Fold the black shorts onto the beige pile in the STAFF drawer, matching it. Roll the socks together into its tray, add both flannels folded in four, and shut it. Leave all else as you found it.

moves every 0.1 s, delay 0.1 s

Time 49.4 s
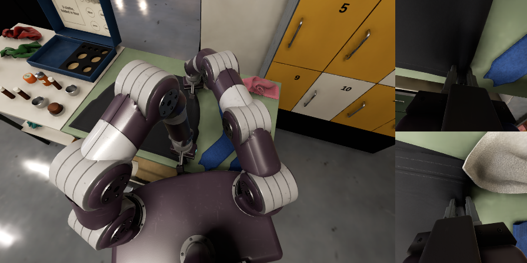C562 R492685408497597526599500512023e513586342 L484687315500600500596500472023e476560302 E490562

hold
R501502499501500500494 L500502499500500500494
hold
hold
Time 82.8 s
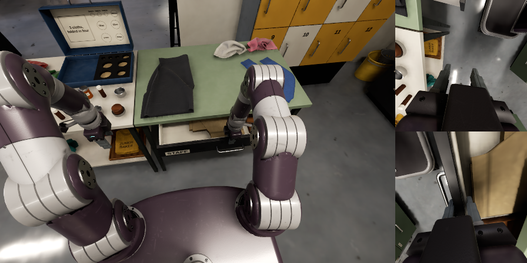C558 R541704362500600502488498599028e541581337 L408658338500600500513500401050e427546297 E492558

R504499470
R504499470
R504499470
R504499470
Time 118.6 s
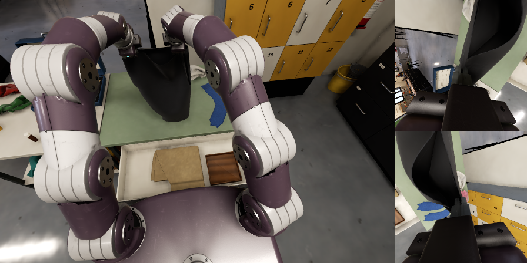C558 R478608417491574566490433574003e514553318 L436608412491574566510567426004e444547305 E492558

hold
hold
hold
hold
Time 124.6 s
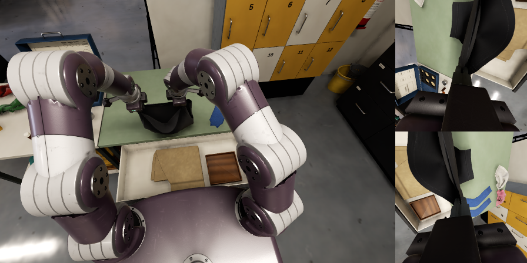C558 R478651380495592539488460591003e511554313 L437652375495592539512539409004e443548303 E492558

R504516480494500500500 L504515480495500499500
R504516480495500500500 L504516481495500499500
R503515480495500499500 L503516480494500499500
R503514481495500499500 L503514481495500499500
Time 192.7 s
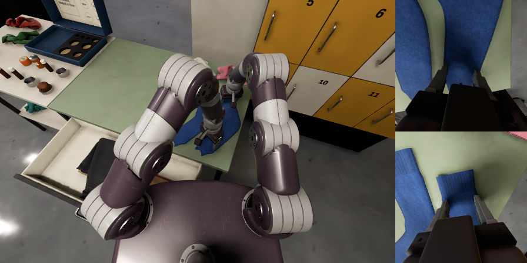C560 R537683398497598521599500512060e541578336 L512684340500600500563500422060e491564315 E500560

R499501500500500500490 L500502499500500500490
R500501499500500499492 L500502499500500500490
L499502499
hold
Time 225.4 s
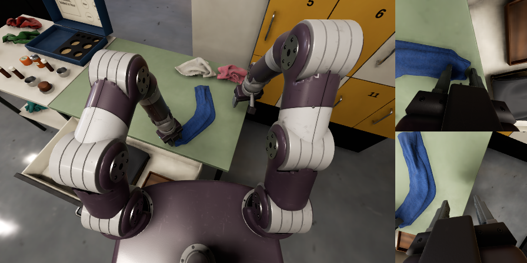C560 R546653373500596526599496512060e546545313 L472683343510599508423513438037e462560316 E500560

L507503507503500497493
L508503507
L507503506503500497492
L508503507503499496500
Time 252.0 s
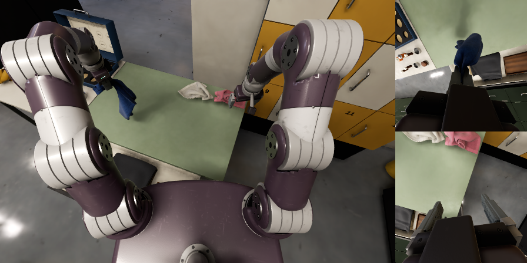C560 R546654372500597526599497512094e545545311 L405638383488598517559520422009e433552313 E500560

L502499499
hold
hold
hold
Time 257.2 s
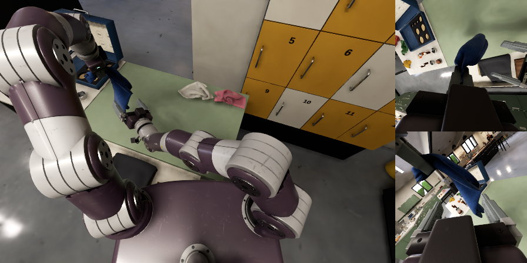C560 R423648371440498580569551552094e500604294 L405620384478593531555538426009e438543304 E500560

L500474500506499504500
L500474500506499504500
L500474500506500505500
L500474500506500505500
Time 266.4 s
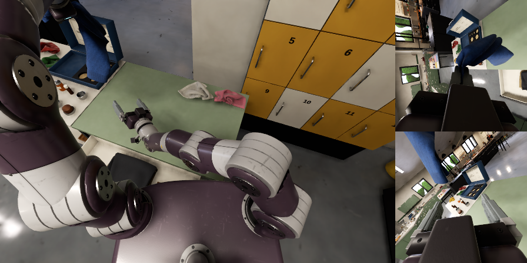C560 R423648372440498580569551552094e500604295 L402566387451558565535582454008e446532281 E500560

L516494484501511500500
L516495484500510500500
L517496486500510501500
L517496487500511501500
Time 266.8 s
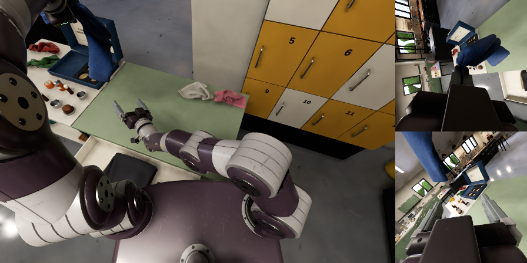C560 R423648372440498580569551552094e500604295 L408564382462557573527582450008e448530272 E500560

L516496486500511500500
L516496485500511500500e505495483
L517496485500511500500e505495484
L517496485499511500500
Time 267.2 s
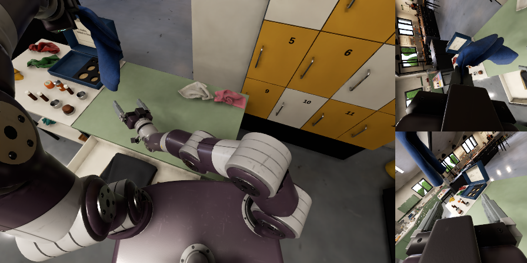C560 R423648372440499580569551552094e500604295 L415564376474556578518583447008e450530263 E500560

L517497485499511500500
L517496485500511500500
L517496485500511500500
L517495485500511501500
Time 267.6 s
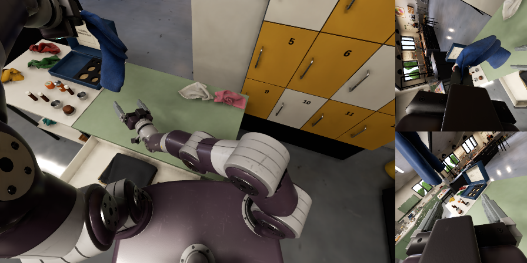C560 R423649372440498580569551552094e500605295 L421563369487557581510582444008e453530257 E500560

L516496485500511501500
L516497486500511500500
L517496486500511500500
L516496486500511501500
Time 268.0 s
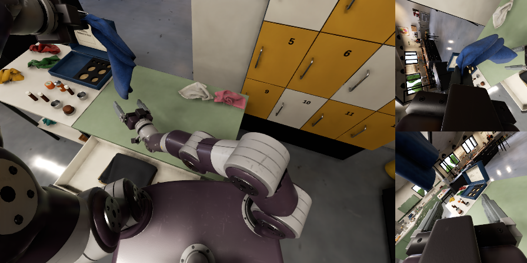C560 R422649372440498580569551552094e500605295 L427562363500557582501582443008e455530251 E500560

L510497491
L504499497500502500500
L502499499
hold
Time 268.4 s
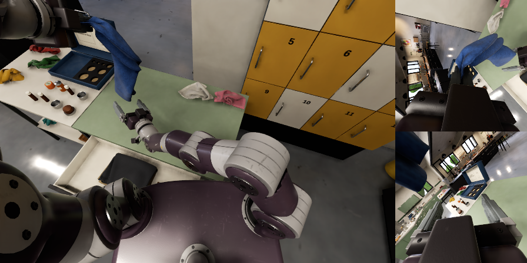C560 R422649372440498580569551552094e500605295 L431561360508557582495583444008e457531249 E500560

hold
hold
hold
hold
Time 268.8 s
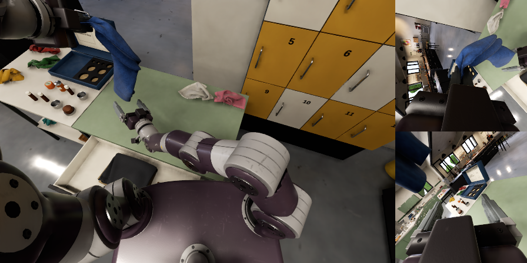C560 R423649372440498580569551552094e500605295 L431561359508557582495582444008e457531249 E500560

hold
hold
hold
hold
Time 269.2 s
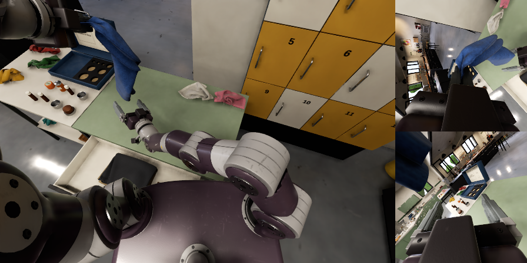C560 R422649372440498580569551552094e500605295 L431561359508557582495582444008e457531249 E500560

hold
hold
hold
hold
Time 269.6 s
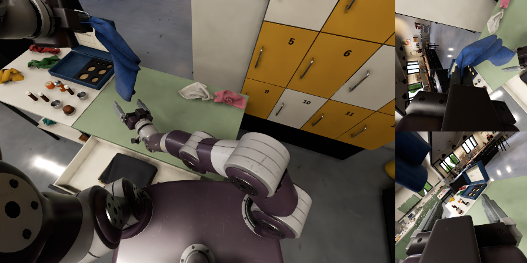C560 R422649372440498580569551552094e500605295 L431561359508557582495582444008e457531249 E500560

hold
hold
hold
hold
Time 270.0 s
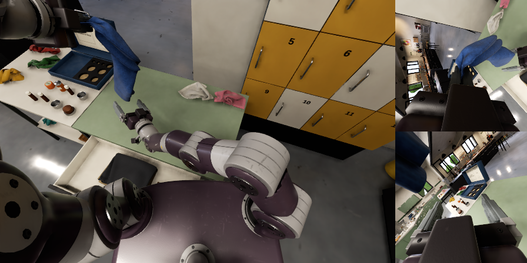C560 R422649372440498580569551552094e500605295 L431561359508557582495582444008e457531249 E500560

hold
hold
hold
hold
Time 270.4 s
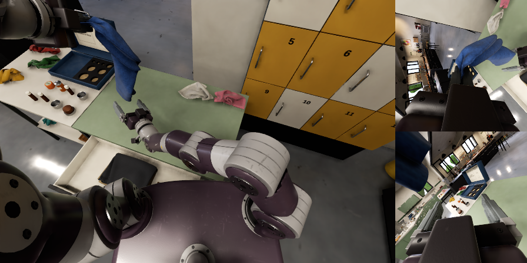C560 R422649372440498580569551552094e500605295 L431561359508557582495582444008e457531249 E500560

hold
hold
hold
hold
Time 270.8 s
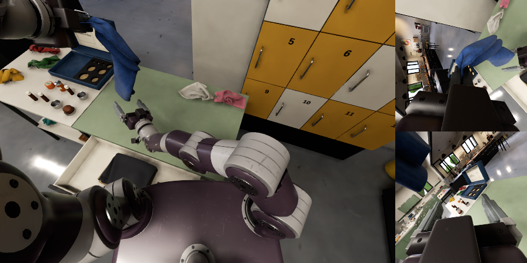C560 R422649372440498580569551552094e500605295 L431561359508557582495582444008e457531249 E500560

hold
hold
hold
L501504498
L500508497
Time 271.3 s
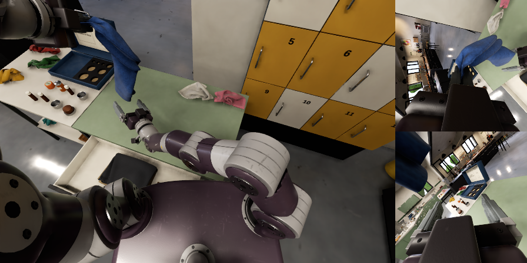C560 R422649372440498580569551552094e500605295 L431561359508557582495582444008e457531249 E500560

L500510497499500500500
L500510497
L500510497
L501509497
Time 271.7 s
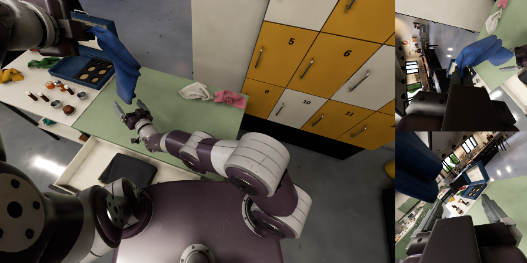C560 R422649372440498580569551552094e500605295 L431566358508557582495582443008e458531249 E500560

L501511498
L501512499
L501513499
L502514499
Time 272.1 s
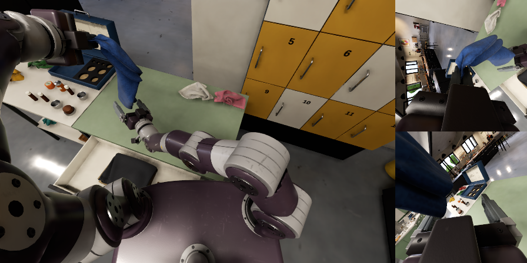C560 R422649372440498580569551552094e500605295 L431571358508557582495582443008e458531249 E500560

L502513499
L502513499
L501513499
L501513500
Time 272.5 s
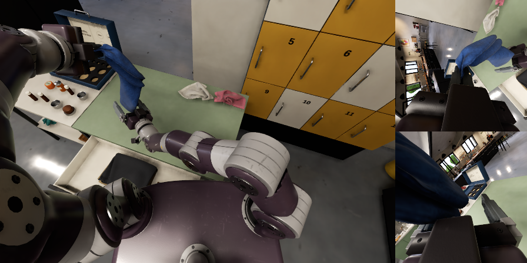C560 R422649372440498580569551552094e500605295 L431578358508557582495582443008e457531249 E500560

L501513500
L502512499
L502507499
hold
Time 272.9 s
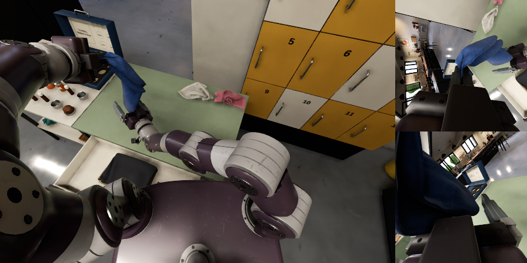C560 R423649372440498580569551552094e500605295 L431584358508557582495582443008e457530251 E500560

hold
L501499499
hold
hold
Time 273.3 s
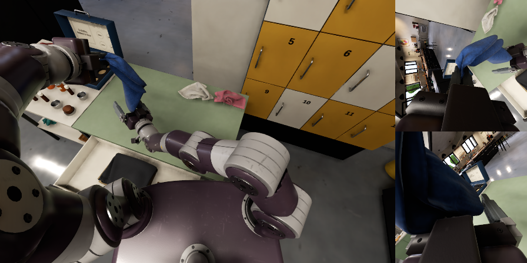C560 R422649372440498580569551552094e500605295 L431584358508557581495582443008e457530251 E500560

hold
hold
hold
hold
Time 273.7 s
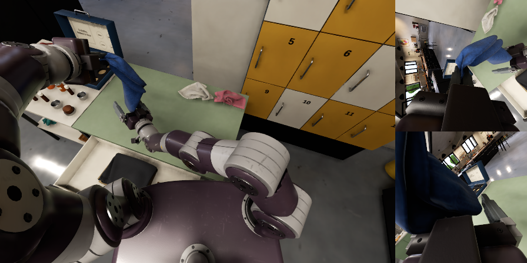C560 R423649372440498580569551552094e500605295 L431584358508557581495582443008e457530251 E500560

hold
hold
R503493500502499502500
R505487501505499504500
R505485502506500504500e505507499
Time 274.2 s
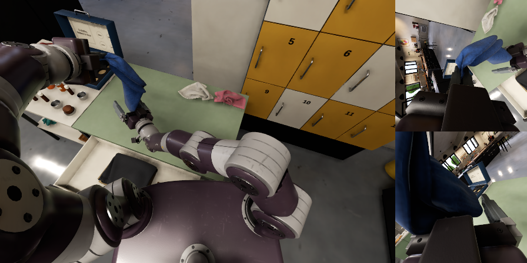C560 R423647372440495580567551554094e500605295 L431584358508557581495582443008e457530251 E500560

R505485501506501504500e509513496 Le500502499
R505485501506500505500e509514495 Le500499500
R505485501506500504500e508512497
R504491500503500502500e505508498 Le500498500
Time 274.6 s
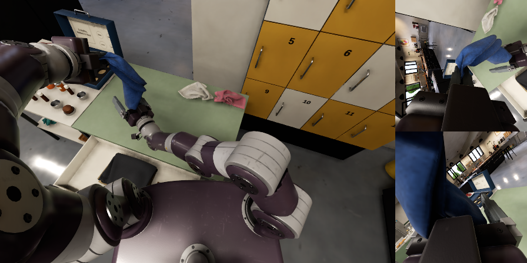C560 R425641373441484579564550558094e503608294 L431583358508557581495582443008e457530251 E500560

R502497500501500501500e502503499
hold
R502500499
hold
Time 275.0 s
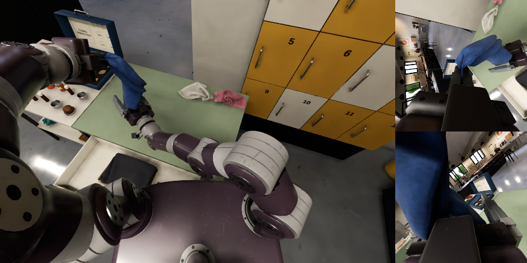C560 R425640373441482579564550559094e505611293 L430584358508557581495582443008e457530251 E500560

hold
hold
hold
hold
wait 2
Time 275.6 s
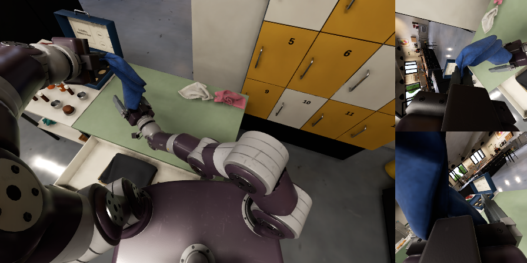C560 R425640373441482579564550559094e505610293 L430584358508557581495582443008e457530251 E500560

hold
hold
R501499499500500500460
R501499499500500500460
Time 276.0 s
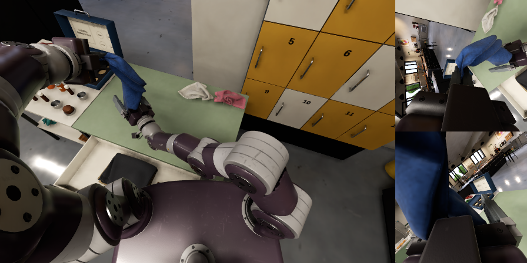C560 R425640373441482579564550559093e505610293 L431584358508557581495582443008e457530251 E500560

R501499499500500500470
hold
R501499499500500501460
R502499499500500501460
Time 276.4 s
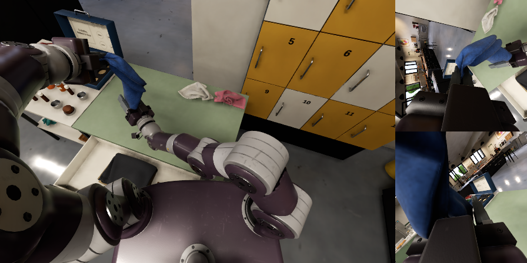C560 R425640373441482579564550559036e505610293 L430584358508557581495582443008e457530251 E500560

R502499500500500500480
hold
R501499499
hold
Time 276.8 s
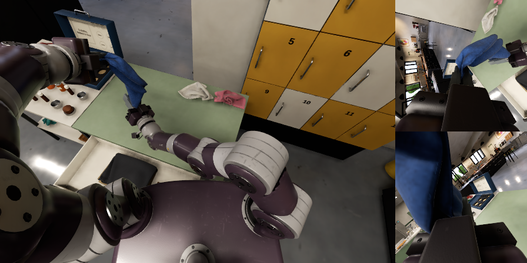C560 R425640373441482579564550559009e505610293 L431584358508557581495582443008e457530251 E500560

hold
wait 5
L491500497495495499500
R502500499 L480502495490490497500
L475503495488488497500
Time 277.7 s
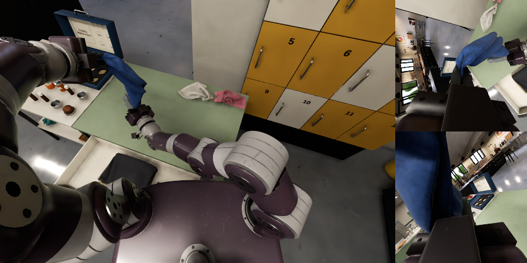C560 R425640373441482579564550559009e504611293 L427584358505562579500579438008e456530252 E500560

L475504496488487497500
L475503495488487497500
L475502494488487497500
L476503494487486497500
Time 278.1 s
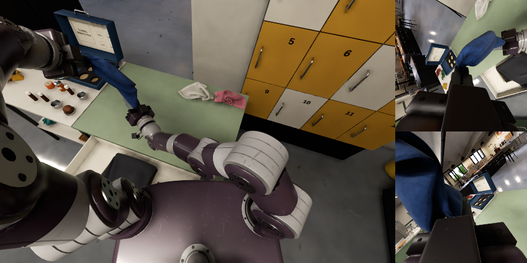C560 R425640373441482579564550559009e505611293 L416586356495575566516566427008e454529257 E500560

L476503494487486497500
L476502494488487497500
L477503493488488497500
L480510490489490497500
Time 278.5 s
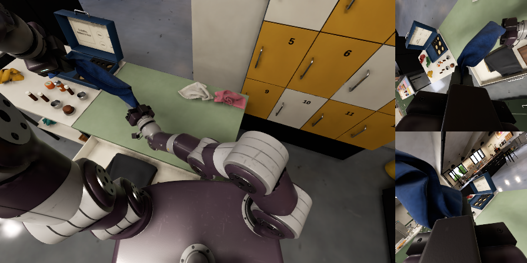C560 R425640373441482579564550559009e505611293 L405587354487586549534550421008e449528265 E500560

L484517488492493497500
L487520487493494497500
L487520486493494497500
L487520486492495497500
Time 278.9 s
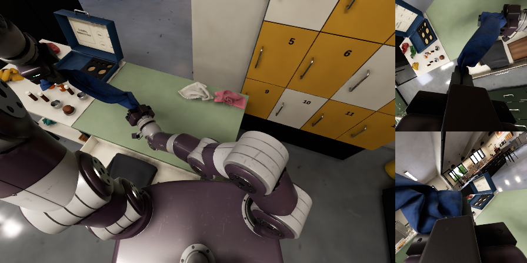C560 R425640373441482579564550559009e505611293 L397595349487592536545538419008e445529271 E500560

L487521487492495497500
L487520487493494497500
L487520487493494496500
L487520486492495496500
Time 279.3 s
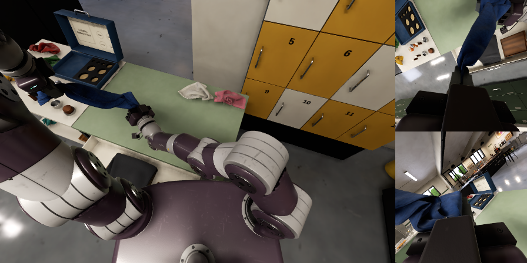C560 R425640373441482579564550559009e505611293 L391605343489596524553526420008e440530276 E500560

L488519487492495497500
L490519490494497498500
L494519493495499498500
L495518493495499498500
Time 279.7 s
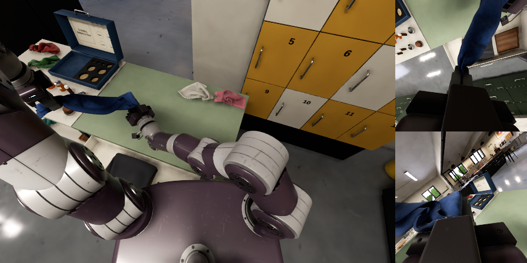C560 R425640373441482579564550559009e505611293 L385614339493599514559515420008e434532282 E500560

L494518493495500497500
L494518494495500497500
L495518494495500498500
L495518494495500498500
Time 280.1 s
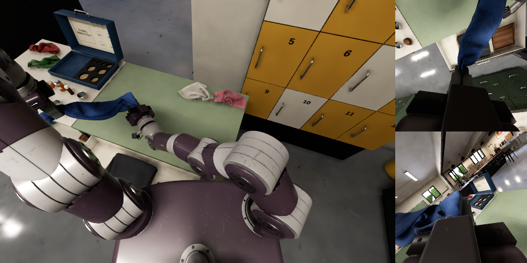C560 R425640373441482579564550559009e505611293 L382623337498600506559506420008e429535287 E500560

L495517494495500498500
L498510496
hold
L502499498
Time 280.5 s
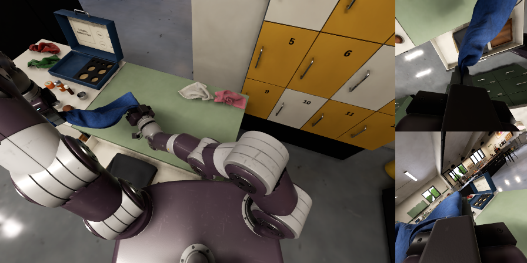C560 R426640373441482579564550559009e505611293 L381629335500600500559500419008e424538290 E500560

hold
hold
L501499499500499499500
hold
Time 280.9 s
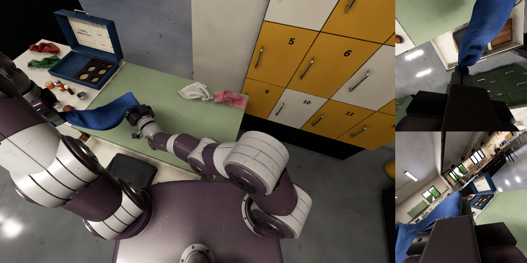C560 R425640373441482579564550559009e505611293 L380629335500600500559501419008e424538290 E500560

hold
hold
hold
R501498499494498508500 L498503505
R501498499489496515500 L495508511
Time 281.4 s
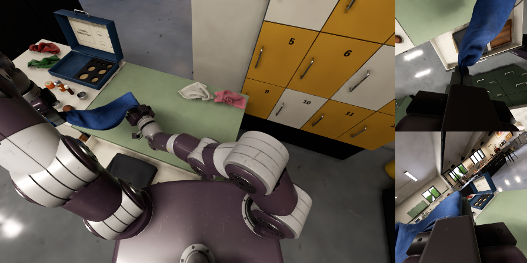C560 R426640373441482579564550559009e505611293 L380629335500600500560500420008e424538290 E500560

R501499499487496517500 L494510513
R501500499486496518500 L494510513
R501499499487496518500 L494510512
R501498499486495519500 L495509511
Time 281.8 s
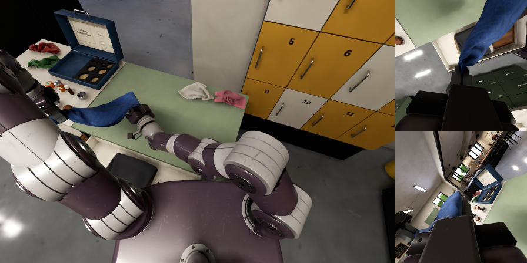C560 R426640373441483579545574550009e505611293 L378633341501600500560500420008e420542296 E500560

R502498498481494525500 L499505507
R502499498477493530500 L503501504
R501499499475492533500 L505500503
R501498499474492534500 L505500503
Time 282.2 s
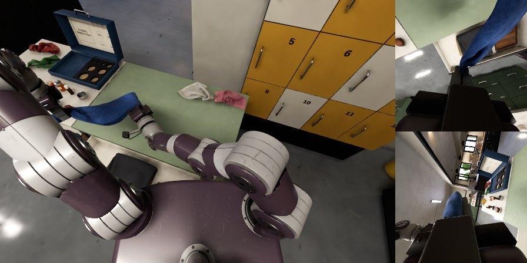C560 R426640373441482579509596528009e505611293 L377637345501600500560500420008e418545299 E500560

R502499499474492534500 L504500503
R502499499475492534500 L504500502
R501499499475492534500 L505500502
R501499499474492534500 L505499503
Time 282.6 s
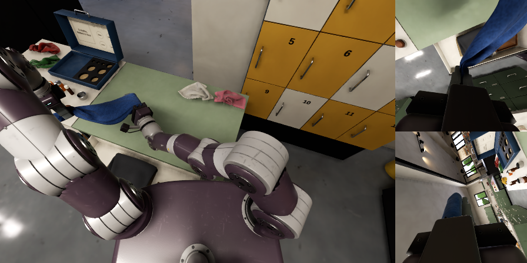C560 R425640373441482579457590488009e505611293 L378637347500600500560500420008e418545300 E500560

R502499498474492533500 L504499503
R502498498476492531500 L504500502
R502498499485495520500
hold
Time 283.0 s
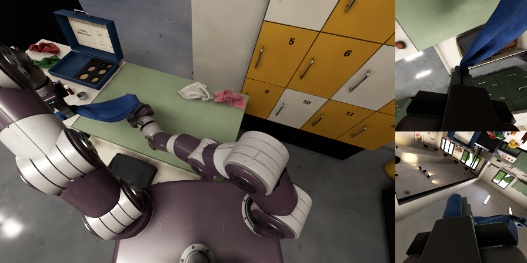C560 R425640373441482578425548454009e505611293 L380638348500600500560500420008e419546301 E500560

hold
hold
L501498499
hold
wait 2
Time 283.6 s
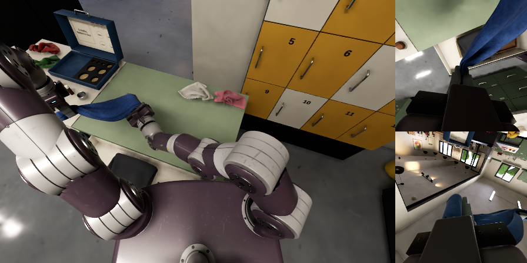C560 R425640373441482579423541451009e505611293 L380637349501600500560500420008e419546301 E500560

R501499499
hold
hold
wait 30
R502499498489497515500 L504499500
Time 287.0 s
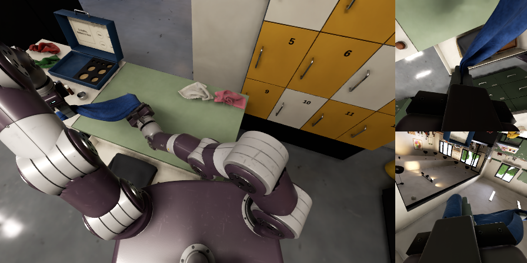C560 R425640373441482579423542451009e505611293 L380637349501600500560500420008e419546301 E500560

R502499498478494528500 L507500502
R502499499475492532500 L508500503
R502498499476492533500 L508500503
R502498499475492533500 L508500503
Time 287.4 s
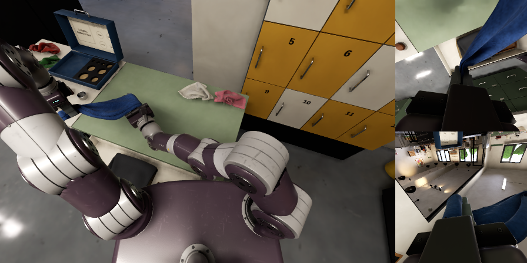C560 R425640373441483579420500440009e505611293 L382638350500600501560500420008e420545302 E500560

R501499499475492533500 L508500502
R501499499475493533500 L508499502
R502499499475493532500 L508499503
R502499498475492532500 L508500503
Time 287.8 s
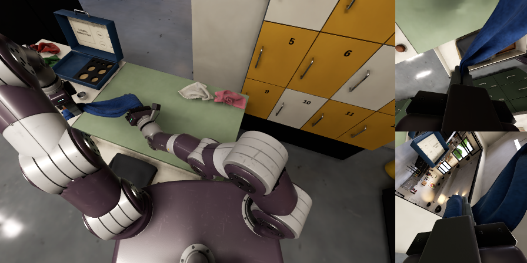C560 R425640373441482579442441443009e505611293 L385638351500600500560500420008e421545302 E500560

R502499499475492533500 L509500503
R502498499475492533500 L509499503
R502498499477493531500 L507499502
R502499499486496519500 L504499501
